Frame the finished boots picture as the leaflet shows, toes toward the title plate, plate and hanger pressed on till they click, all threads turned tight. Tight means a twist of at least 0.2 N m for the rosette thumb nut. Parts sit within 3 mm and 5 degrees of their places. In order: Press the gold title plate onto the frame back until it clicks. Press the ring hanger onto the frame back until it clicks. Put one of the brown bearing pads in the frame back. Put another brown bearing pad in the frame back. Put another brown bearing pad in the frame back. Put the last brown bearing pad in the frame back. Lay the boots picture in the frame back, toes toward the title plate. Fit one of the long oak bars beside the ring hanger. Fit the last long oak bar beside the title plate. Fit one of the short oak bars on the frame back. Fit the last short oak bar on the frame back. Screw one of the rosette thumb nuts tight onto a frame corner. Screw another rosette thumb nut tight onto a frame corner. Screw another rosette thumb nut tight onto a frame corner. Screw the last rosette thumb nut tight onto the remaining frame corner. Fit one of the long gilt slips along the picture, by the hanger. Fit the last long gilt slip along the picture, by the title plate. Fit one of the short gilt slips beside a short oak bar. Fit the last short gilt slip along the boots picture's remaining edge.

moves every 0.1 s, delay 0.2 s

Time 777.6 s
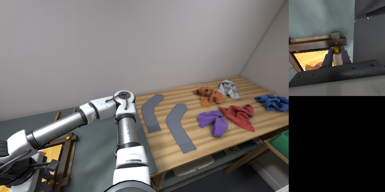C539 R410627276500600500540500408025e477580335

R501501500
R503502501
R505502501
R505502502
R505503502
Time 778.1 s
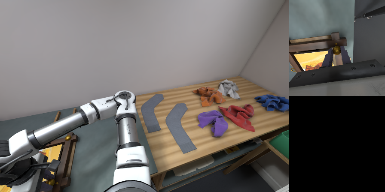C539 R410628276500600500539500408025e478580335

R505503502
R504503501
R503503501
R502505500
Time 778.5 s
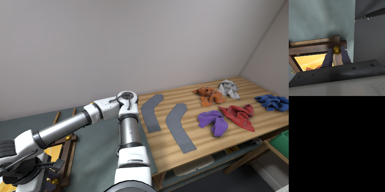C539 R412629277500600500539500408025e480581335

R501505500
R500505500
R500505500
R500505500
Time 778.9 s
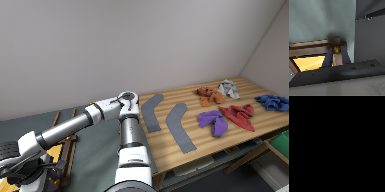C539 R413631277500600500539500408025e481582335

hold
hold
R500502500500524500500
R500502500500548500500
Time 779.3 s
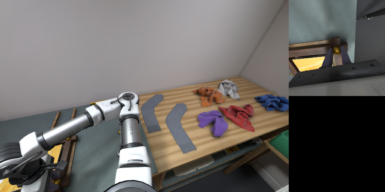C539 R413632277500600500539500408025e481582335

R500502500500560500500e499500499
R500502500500561500500
R500502500500561500500
R500502500501562500500
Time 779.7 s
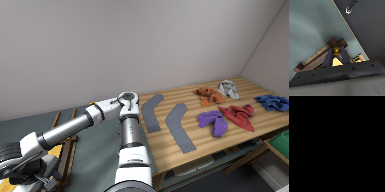C539 R413633277500600500476500403024e482582335

R500502500501562500500
R500502500501561500500
R500502500501561500500e501499501
R500502500501562500500
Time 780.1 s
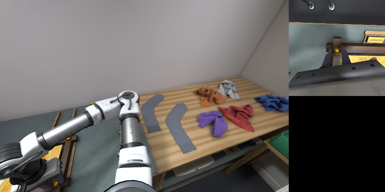C539 R413633277500600500410500456024e482581335

R500502500501562500500
R500502500501561500500
R501502500500561500500
R501502500500562500500
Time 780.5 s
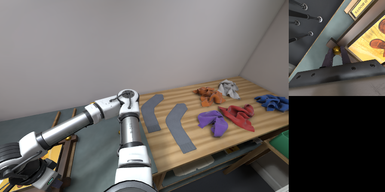C539 R413632277500600500409500541024e482579335

R501502500500562500500e500496499
R501502500501561500500
R501502500501561500500e500496500
R501502500501561500500
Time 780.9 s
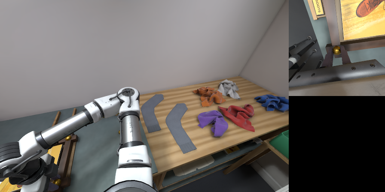C539 R413632277500600500473500596024e482576335

R501502500500562500500
R501502500500562500500
R501502500501561499500e499495500
R501502500500561500500
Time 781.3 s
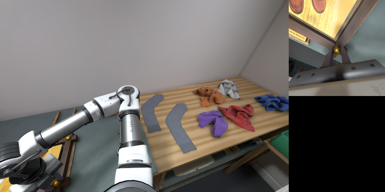C539 R413632277499600500557501582024e483574335

R501502500500562500500
R501502500501562499500
R501502500500561499500
R501502500500557500500e500495499
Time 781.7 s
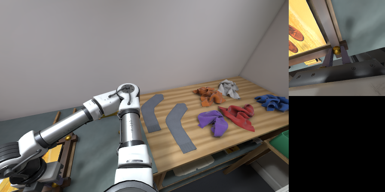C539 R413632277499600500600501509024e483571335

R501502500500537500500
R500502500500515499500
hold
R500502500500501500500
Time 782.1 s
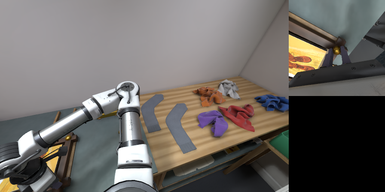C539 R413632277500600500585500448024e483568335

hold
hold
R500500500
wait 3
R500500500500500500511
hold
hold
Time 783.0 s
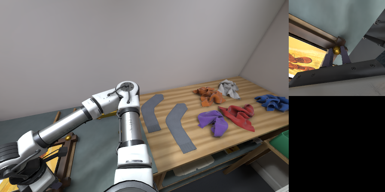C539 R413632277500600500584500446024e483568335

hold
R500500500500498500500
R500501500500480500500
R500502500500456500500
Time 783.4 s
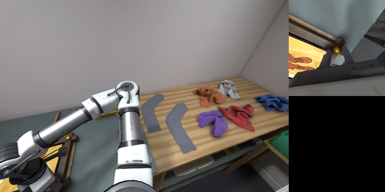C539 R413632277500600500585500447035e483568335

R501501500500442499500
R501500500500438499500e499510501
R500500500499437500500
R499501500499437500500
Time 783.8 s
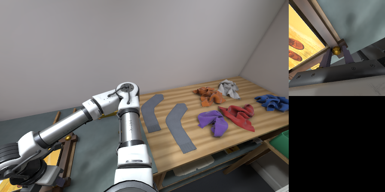C539 R413633277500600500600500495035e482569335

R500500500500438500500
R500500499500438500500
R500500500500438500500e500509501
R500500500500437500500
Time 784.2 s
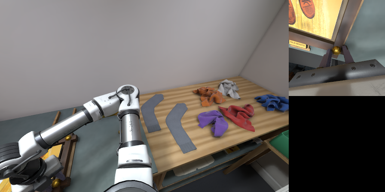C539 R413633277500600500557500582035e482573335

R500500500500437500500
R500500500499438500500
R500500500499438500500e499507499
R500500500500438500500
